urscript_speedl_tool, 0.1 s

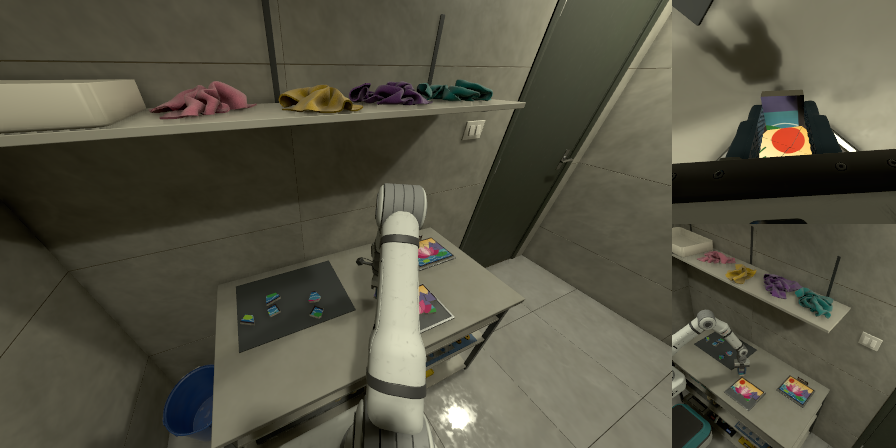R 182 763 618, 6 100 -2, 36 0 93, 38. Base. Camera 824, 0 56 83, 100 0 0

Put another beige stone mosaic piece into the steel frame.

speedl(in_tool([-0.271, 0.109, 0.025, 0.06, -0.01, 1.01]), a=5)
rq_move(179)
set_base([0.000, 0.000, 0.00])
